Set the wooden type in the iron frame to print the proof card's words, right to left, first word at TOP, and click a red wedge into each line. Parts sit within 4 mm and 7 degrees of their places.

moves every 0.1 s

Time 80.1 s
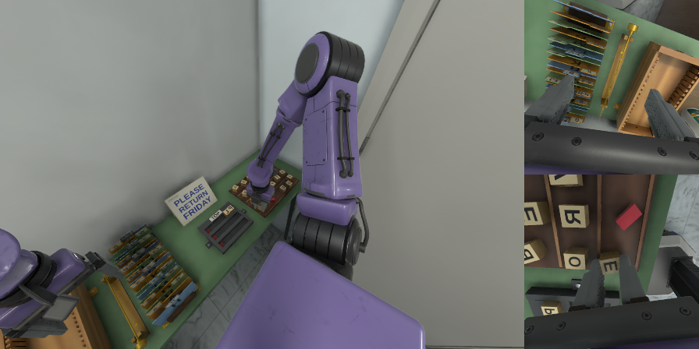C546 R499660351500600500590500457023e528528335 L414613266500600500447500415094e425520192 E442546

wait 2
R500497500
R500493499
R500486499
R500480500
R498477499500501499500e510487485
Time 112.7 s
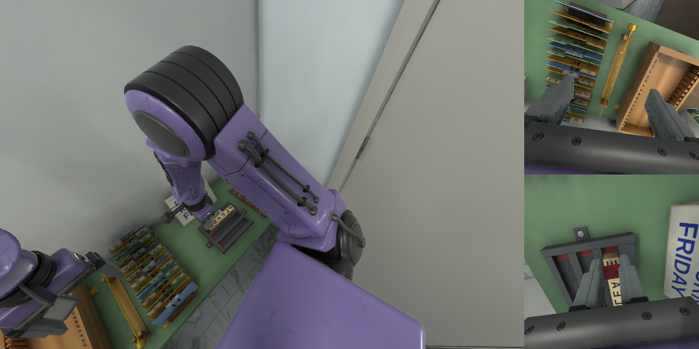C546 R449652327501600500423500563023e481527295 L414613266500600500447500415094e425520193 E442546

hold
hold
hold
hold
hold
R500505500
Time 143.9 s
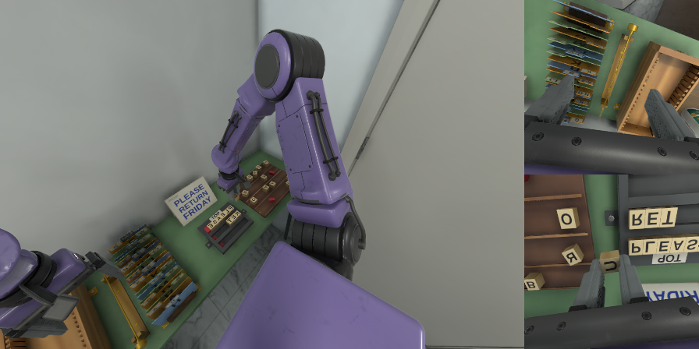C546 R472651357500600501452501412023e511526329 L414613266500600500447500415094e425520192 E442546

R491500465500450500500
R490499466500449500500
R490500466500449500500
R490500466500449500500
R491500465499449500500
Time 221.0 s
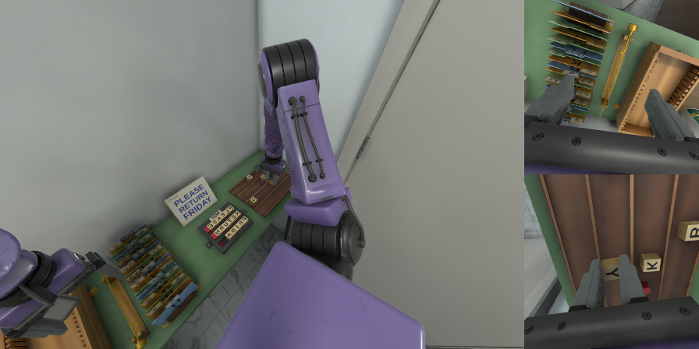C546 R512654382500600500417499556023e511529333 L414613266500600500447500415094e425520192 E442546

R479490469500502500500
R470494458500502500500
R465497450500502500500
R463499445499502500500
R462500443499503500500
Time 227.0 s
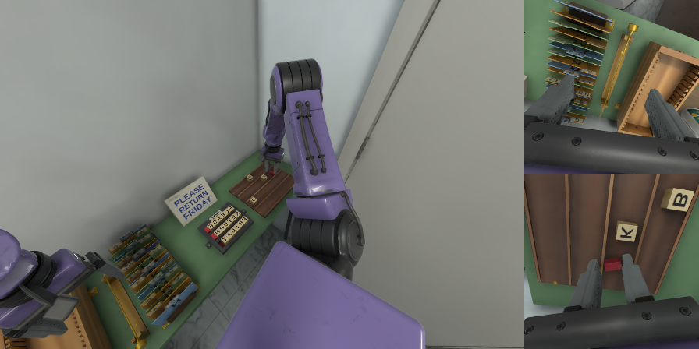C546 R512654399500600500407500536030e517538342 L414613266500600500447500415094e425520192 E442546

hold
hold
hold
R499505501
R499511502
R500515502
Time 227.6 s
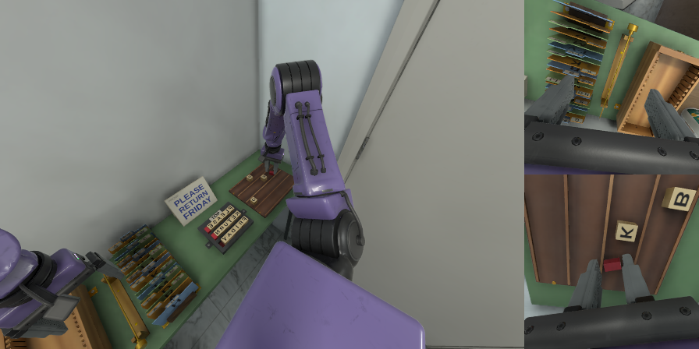C546 R512655400500600500407500536030e517539343 L414613266500600500447500415094e425520192 E442546

R500515501
R500512500
R500508500
hold
R500502500
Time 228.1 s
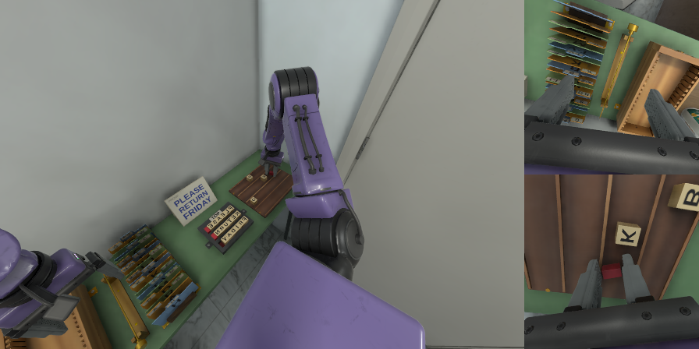C546 R512660400500600500407500536030e516542345 L414613266500600500447500415094e425520192 E442546

hold
R500500500500500500483
hold
hold
hold
hold
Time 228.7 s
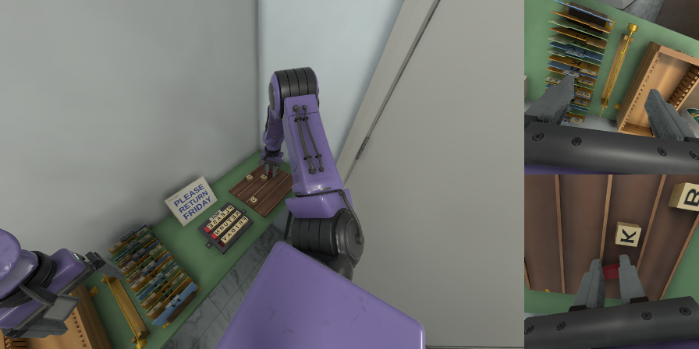C546 R512660400500600500407500536023e516542345 L414613266500600500447500415094e425520192 E442546

R500495500
R500490500
R500482499
R499478498
R497477494
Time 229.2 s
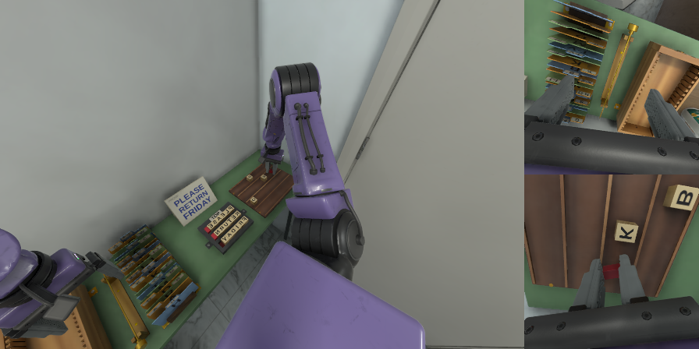C546 R512656400500600500407500536023e517539343 L414613266500600500447500415094e425520192 E442546

R493481488500502499500
R486486475500503500500
R479492462500505500500
R473496451500505500500
R470498444499506500500
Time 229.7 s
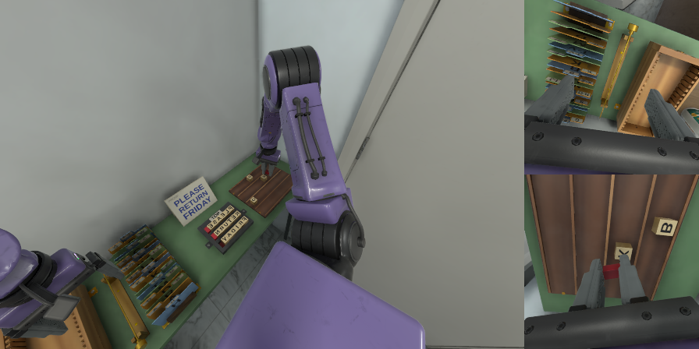C546 R506651390500600501408500540023e512531335 L414613266500600500447500415094e425520192 E442546

R468499441499506500500
R468500440499506500500
R467501441499506500500
R467500441499506500500
R468500440500506500500
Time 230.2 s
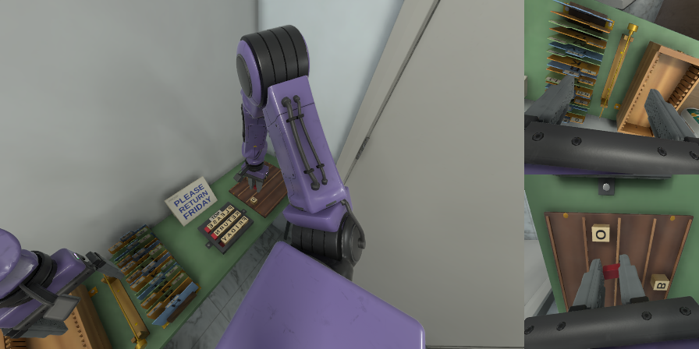C546 R493650366500600500412500548023e503524322 L414613266500600500447500415094e425520192 E442546

R468500440500506500500
R468500440500506500500
R468500441499506500500
R467500441499506500500
R467500441499506500500
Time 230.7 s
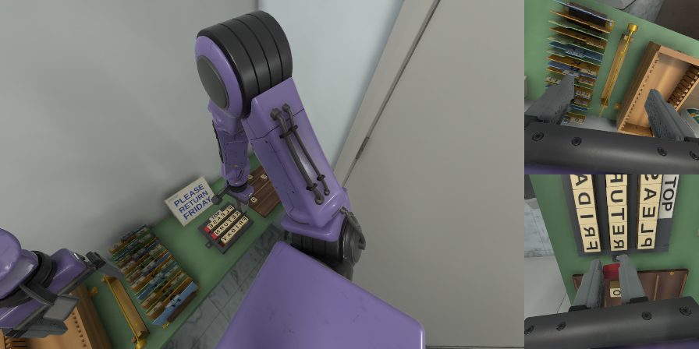C546 R479650342501600501416500555023e494521307 L414613266500600500447500415094e425520192 E442546

R467500441499506501500
R467501441499506501500
R468503443499506501500
R471507447499506500500e489504469
R476508458e492504482
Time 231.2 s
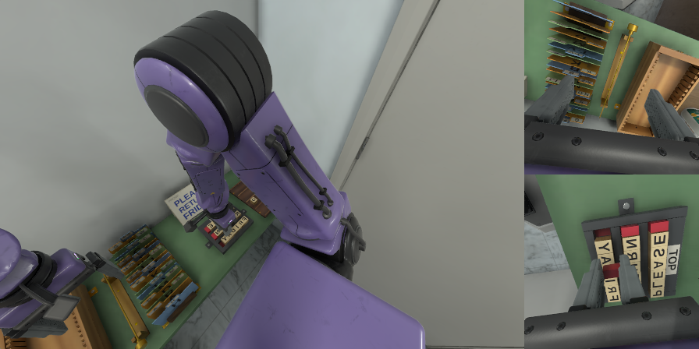C546 R467651320501600501421500562023e488521290 L414613266500600500447500415094e425520193 E442546

R482507470499503501500e496503493
R489504483e498501500
Re499500502
hold
R499500499500500500500
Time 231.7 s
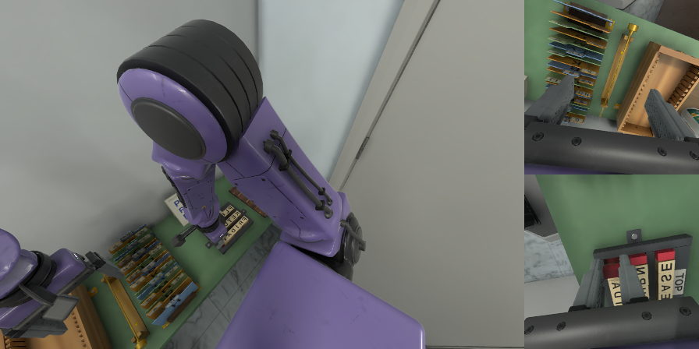C546 R462653312500600500423500564023e487521288 L414613266500600500447500415094e425520192 E442546

hold
hold
hold
R500504500
R501508501
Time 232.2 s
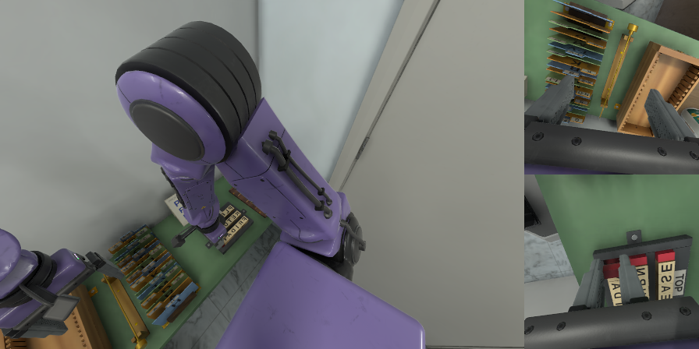C546 R462654312500600500423500564023e486522288 L414613266500600500447500415094e425520192 E442546

R502511502
R502510503
R503508503
R502506503
R501506502
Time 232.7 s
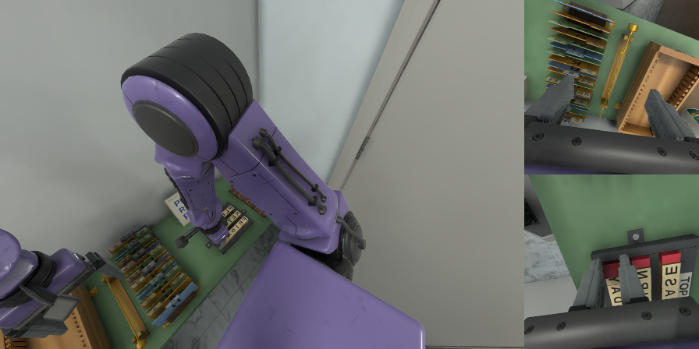C546 R463657313500600500423500564023e484524292 L414613266500600500447500415094e425520192 E442546

R500507501
R500508500
R500508499
R499510500
R499511500
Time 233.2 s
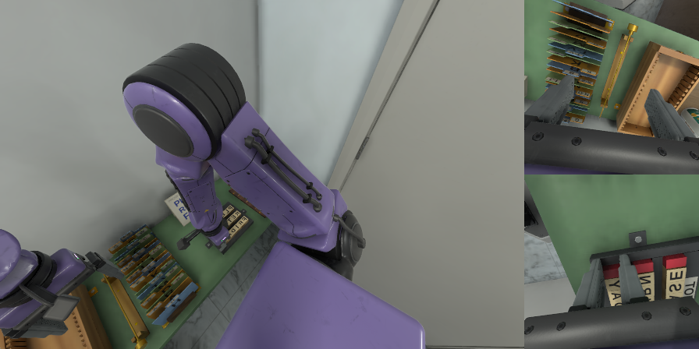C546 R463661313500600500423500564023e482526294 L414613266500600500447500415094e425520192 E442546

R499511500
R499512500
R499513500
hold
hold
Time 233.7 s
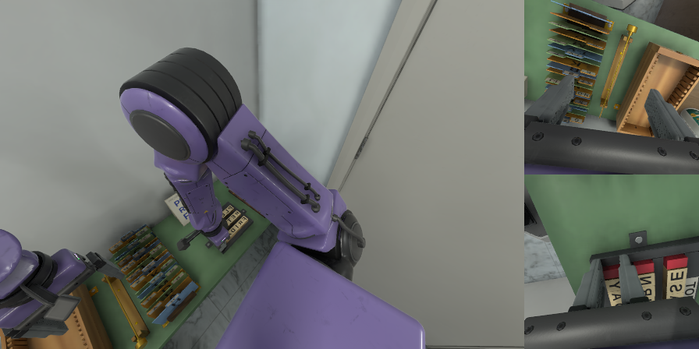C546 R462661313500600501423500564023e480527295 L414613267500600500447500415094e424520193 E442546

hold
R499506500
R499500500
R499499500
hold
hold
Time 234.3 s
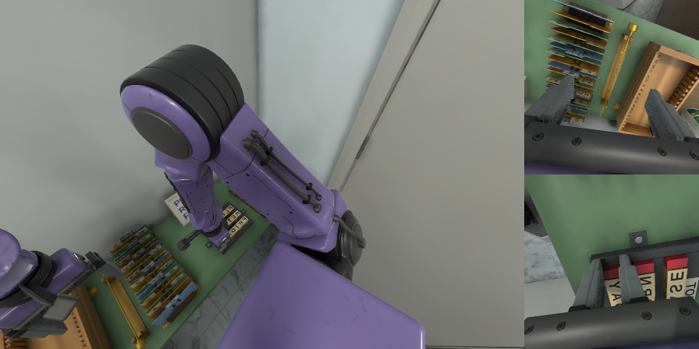C546 R463661312500600500423500564023e482526293 L414613266500600500447500415094e425520192 E442546

hold
hold
hold
R499499500500500500510
R499499500500500500508
hold
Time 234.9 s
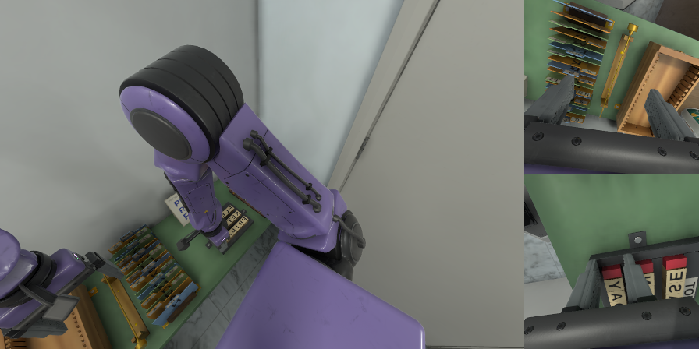C546 R463661313500600501423500564031e482526293 L414613266500600500447500415094e425520192 E442546

hold
R500497500
R500493500
R500487500
R500480500
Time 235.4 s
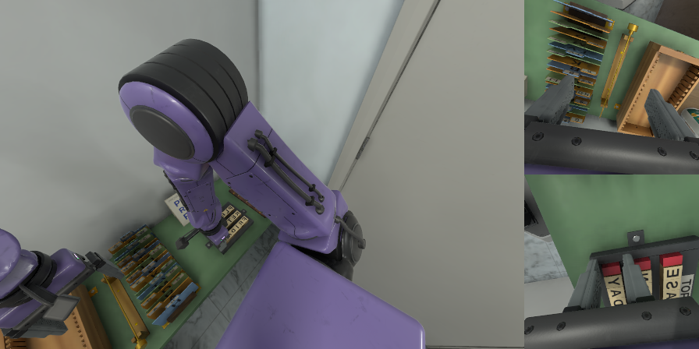C546 R463658312500600500423500564031e483525292 L414613266500600500447500415094e425520192 E442546

R500480500e517487494
R500486501e515490504
Re512494515
R500498501e509496519
Re508497520
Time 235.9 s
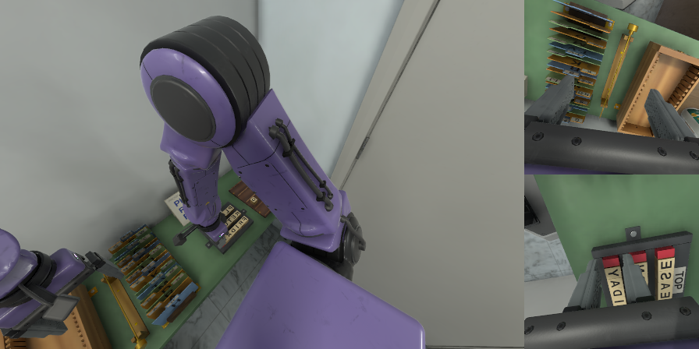C546 R463653313500600500423500564031e488521293 L414613266500600500447500415094e425520192 E442546

R500492502500500500540
R499478506500500501540
R499464512500500501540
R499454517500500500527
R499451520
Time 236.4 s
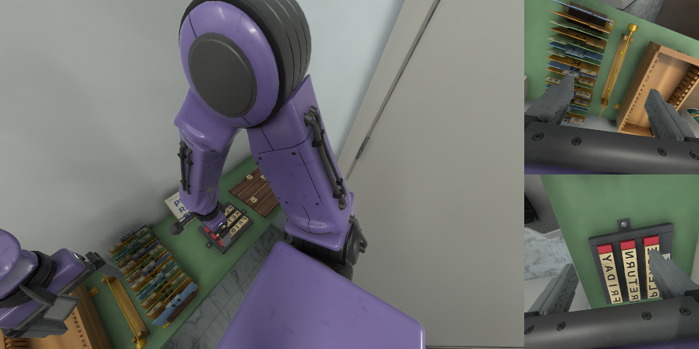C546 R462642317500600500423500564094e497516295 L414613266500600500447500415094e425520192 E442546

R499452520e536485492
R499459518
R499467512499500499500e534492515
R499477509500500500500e537497534
R499487505e530500535
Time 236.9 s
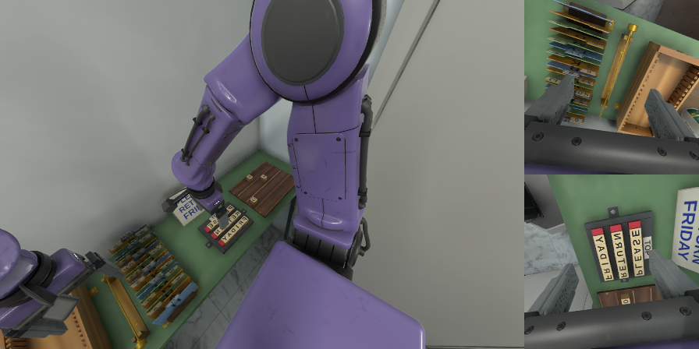C546 R462628322500600500423500564094e512511297 L414613266500600500447500415094e425520193 E442546

hold
R500498502
hold
hold
hold
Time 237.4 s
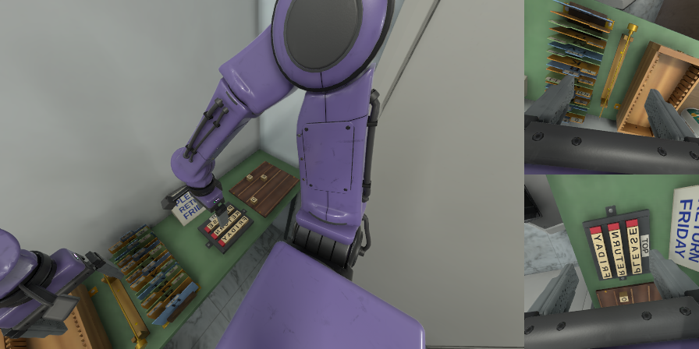C546 R462627323500600500423500564094e516511302 L414613266500600500447500415094e425520192 E442546

hold
hold
hold
hold
hold
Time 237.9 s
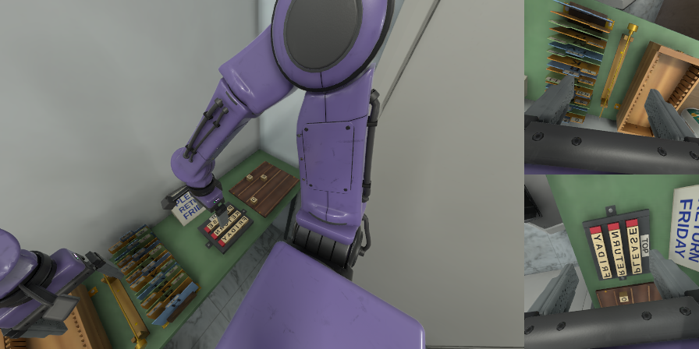C546 R462627323500600500423500564094e516511302 L414613266500600500447500415094e425520192 E442546

hold
hold
hold
hold
hold
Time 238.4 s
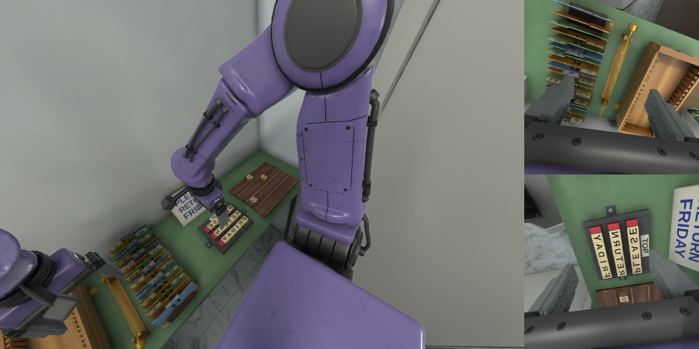C546 R462627323500600500423500564094e516511302 L414613266500600500447500415094e425520192 E442546

done
